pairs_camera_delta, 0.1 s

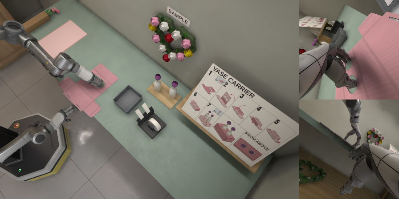R -501 89 1271, 45 -13 88, 52 -77 -38, 100, tips 9 -7 133, 25 109 136, 6 109 135, -11 110 131. L -353 -115 1266, 24 16 96, -81 -51 29, 66, tips 12 -10 135, 25 -92 135, 6 -92 135, -11 -93 131. Base. Camera 1930, 0 -40 -91

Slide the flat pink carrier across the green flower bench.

R: position x=+0 y=+0 z=+0 grip=+1 thumb thumb_x=+0 thumb_y=+0 thumb_z=+0 index index_x=+0 index_y=+0 index_z=+0 middle middle_x=+0 middle_y=+1 middle_z=+0 ring ring_x=+0 ring_y=+1 ring_z=+0 | L: position x=-9 y=+3 z=-8 rotation rx=-3.3 ry=-2.2 rz=+2.6 grip=-5 thumb thumb_x=+0 thumb_y=-4 thumb_z=-1 index index_x=+0 index_y=+3 index_z=+0 middle middle_x=+0 middle_y=+2 middle_z=+0 ring ring_x=+0 ring_y=+0 ring_z=+0 | base forward=+0 left=+0 turn_left=+0.0
